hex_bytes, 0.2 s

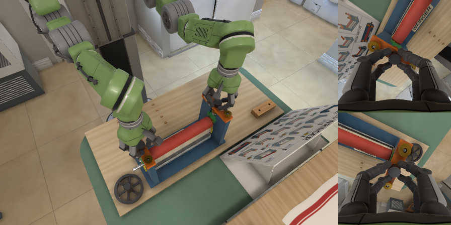R -102 566 257, 0 100 0, -57 0 -82, 13, tips 19 -15 146, 18 14 147, -18 14 147, -18 -13 147. L 152 566 414, 0 100 0, -89 0 46, 13, tips 18 14 147, 18 -15 146, -18 -14 147, -18 14 147. Base. Camera 800, -2 83 55, 100 3 0

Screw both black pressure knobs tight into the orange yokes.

7FE80C812800800800F2F8008158008007EA8018007EA8018008108017FF80080F800800800F4A8007DF8008008298018008168018007EA801800800800
